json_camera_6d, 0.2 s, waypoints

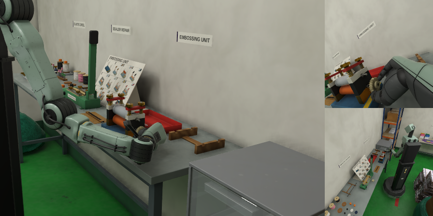R -76 100 1400, -44 11 89, 81 -37 45, 22, tips 19 27 149, 20 82 150, 8 53 76, -14 51 68. Base. Camera 534, 3 -96 -26
{"arm": {"position": [-0.076, 0.100, 1.400], "rotation": [-0.379, -0.922, -0.075, 0.812, -0.371, 0.450], "gripper": 0.022, "thumb": [0.019, 0.027, 0.149], "index": [0.020, 0.082, 0.150], "middle": [0.008, 0.053, 0.076], "ring": [-0.014, 0.051, 0.068]}, "base": [0.000, 0.000, 0.000]}

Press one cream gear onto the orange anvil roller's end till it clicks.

{"arm": {"position": [-0.079, 0.100, 1.404], "rotation": [-0.380, -0.921, -0.084, 0.808, -0.374, 0.456], "gripper": 0.007, "thumb": [0.021, 0.046, 0.145], "index": [0.022, 0.065, 0.145], "middle": [0.008, 0.053, 0.076], "ring": [-0.014, 0.051, 0.068]}, "base": [0.000, 0.000, 0.000]}
